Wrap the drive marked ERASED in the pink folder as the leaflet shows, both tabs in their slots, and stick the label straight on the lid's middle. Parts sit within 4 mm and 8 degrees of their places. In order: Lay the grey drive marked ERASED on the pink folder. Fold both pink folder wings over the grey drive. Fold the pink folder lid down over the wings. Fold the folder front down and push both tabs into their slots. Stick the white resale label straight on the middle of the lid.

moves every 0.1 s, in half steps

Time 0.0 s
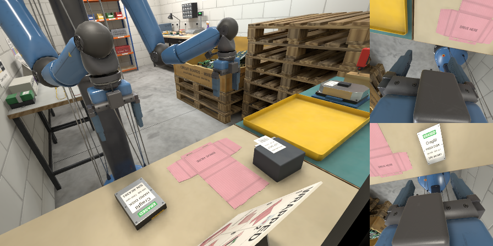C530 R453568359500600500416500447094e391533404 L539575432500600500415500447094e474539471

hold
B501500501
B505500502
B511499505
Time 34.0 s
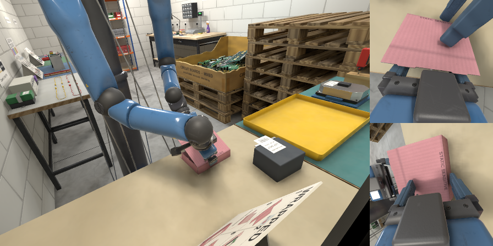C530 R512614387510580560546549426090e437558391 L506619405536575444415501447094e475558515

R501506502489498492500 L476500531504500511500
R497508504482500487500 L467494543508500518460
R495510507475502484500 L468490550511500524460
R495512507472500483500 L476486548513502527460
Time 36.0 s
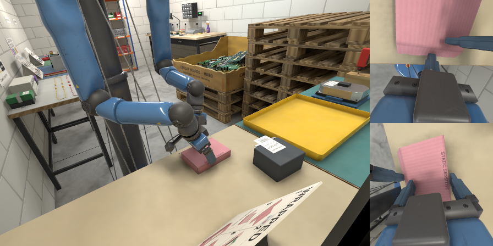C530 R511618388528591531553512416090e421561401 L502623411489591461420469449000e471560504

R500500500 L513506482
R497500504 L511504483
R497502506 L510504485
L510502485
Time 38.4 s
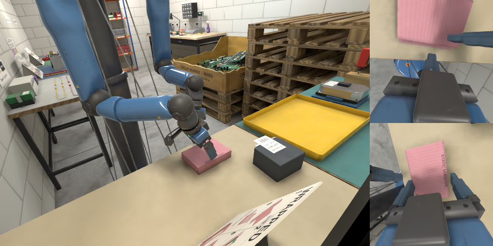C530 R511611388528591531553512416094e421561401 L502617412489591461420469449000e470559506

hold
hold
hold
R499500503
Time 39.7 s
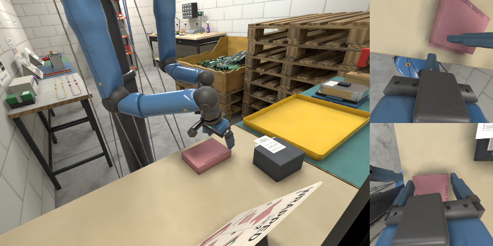C530 R533611402525591534563512423094e442561405 L521617425494591460426469440000e479559515

B531539552
B528535547
B522527537
B514517525
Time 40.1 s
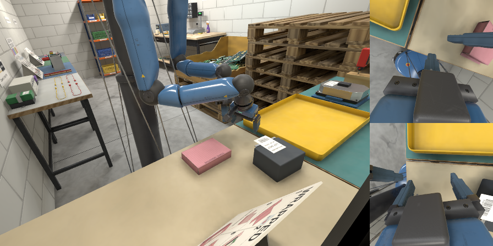C530 R560611425519591537573512433094e469561414 L544617446499591459436468431000e490559528

B505507511
hold
hold
hold
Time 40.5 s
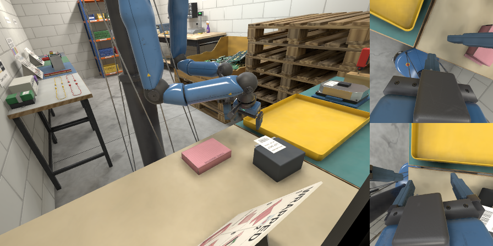C530 R562611427519591537574512434094e472561415 L546617448501591459437469429000e490559530

hold
hold
R504502500493494499485 L503500505 B500500500
R501502493485484497470 L497500506500502500500
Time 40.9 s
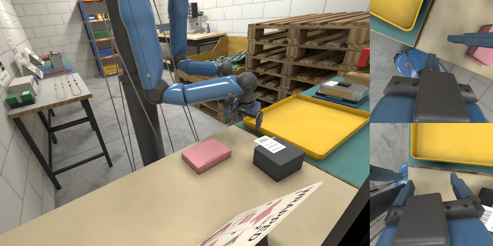C530 R562611427519591537575511434094e472561415 L546617448501591459437469429000e490559530

R498502485471470493500 L490500510501504502500
R497502479459456493460 L488498516501506502500
R501504477449444494460 L489498522499508503500
R504504475442436498460 L489500526499508503500
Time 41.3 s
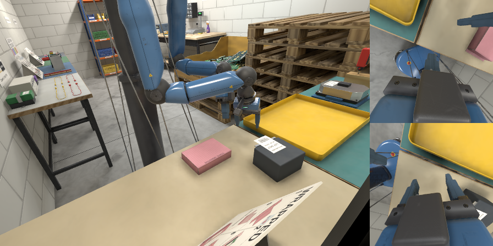C530 R562612423515598513592491462063e473561415 L544617452497591459434468432000e488559531

R505502472440434503472 L488502527499508503500
R504502470440436511472 L487500526499508503500
R504500470440436515500 L486500524501508502500
R504498470439438522500 L486500524502510504500
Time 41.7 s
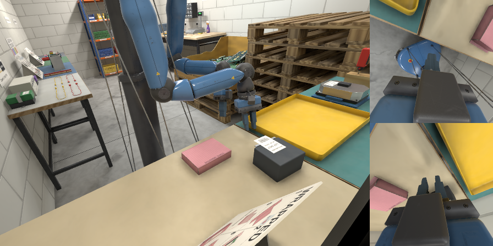C530 R563612416511596474598493517020e478560417 L541617458493591459431467436000e484558533

R504496470438442528500 L487500526500510504500
R504494470438444532500 L488500527499508503500
R503494473439448538500 L487500526501508502500
R503492476438452545500 L487500526501508502500
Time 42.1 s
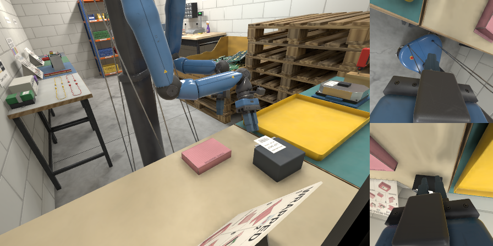C530 R564612410508577437580533551020e484559420 L538617463488591460427465441000e480557533

R503492476438458550500 L487500526499508503500
R504490475439462552500 L485500527500508504500
R505488479439466554500 L487500526502510504500
R505488484440470556500 L488500525501510502500
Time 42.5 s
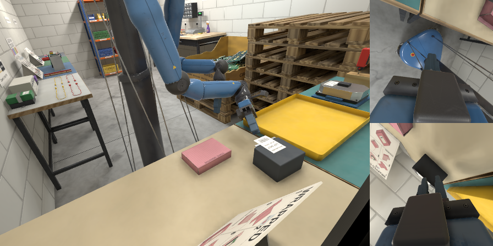C530 R565610405507543410541581542020e492557426 L535617469483591461424463446000e476556533

R506490485448476554500 L488500523499508503500
R505492488456482549500 L488500520499506503500
R502494492469488535500 L492500514501504502500
R500496496481492520500 L497500506
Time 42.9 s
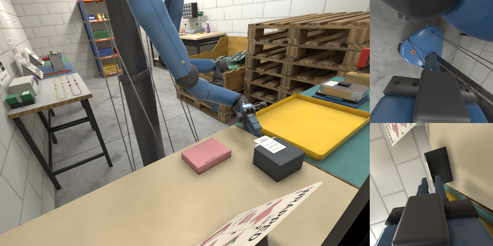C530 R566608403511514402503599514020e501554431 L533617474480590462422462450000e474555532

R499498498491496509500 L499500503
hold
hold
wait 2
R499500498
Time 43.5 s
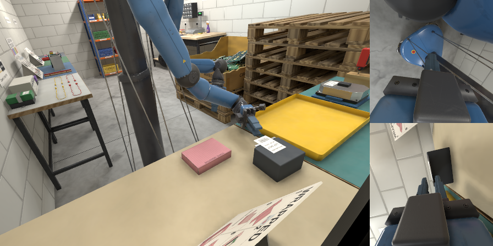C530 R566607402512510401499599510020e501553431 L533617474480591462422462450000e474555532

hold
R501500497
hold
hold
